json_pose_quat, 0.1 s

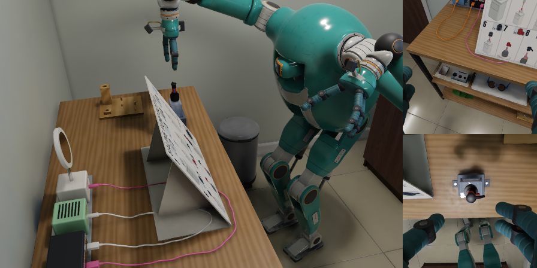R 565 -117 1049, 1 1 -100, -24 -97 -1, 59, tips 0 -39 145, 12 38 146, -12 37 146. L 393 434 1056, 79 4 -61, 3 -100 -3, 126, tips 0 75 145, 12 -74 147, -12 -74 147. Base. Camera 1045 1007 1542, -39 -74 -55, -88 47 -2
{"right": {"position": [0.565, -0.117, 1.049], "rotation": [0.003, -0.993, 0.122, -0.004], "gripper": 0.059, "thumb": [0.000, -0.039, 0.145], "index": [0.012, 0.038, 0.146], "middle": [-0.012, 0.037, 0.146]}, "left": {"position": [0.393, 0.434, 1.056], "rotation": [0.019, -0.896, -0.006, -0.443], "gripper": 0.126, "thumb": [0.000, 0.075, 0.145], "index": [0.012, -0.074, 0.147], "middle": [-0.012, -0.074, 0.147]}, "base": [0.000, 0.000, 0.000]}

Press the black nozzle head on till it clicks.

{"done": true}
